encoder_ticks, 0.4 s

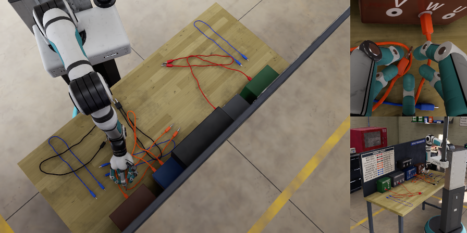R joints -7 70 114 20 -48 110, 587 -1 46, 68 -18 -71, -45 -86 -22, 32, tips 0 -24 147, 23 -7 146, 14 19 146, -14 20 146, -23 -8 146. Torso joints 932. Base. Camera 759 124 1351, -27 15 -95, 37 93 4
1971,2848,3340,2276,1497,3302,32,0,-24,147,23,-7,146,14,19,146,-14,20,146,-23,-8,146,932,0,0,2048

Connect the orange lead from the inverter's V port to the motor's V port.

1971,2881,3314,2274,1491,3305,33,0,-25,147,24,-7,146,14,19,146,-14,20,146,-23,-7,146,932,0,0,2048
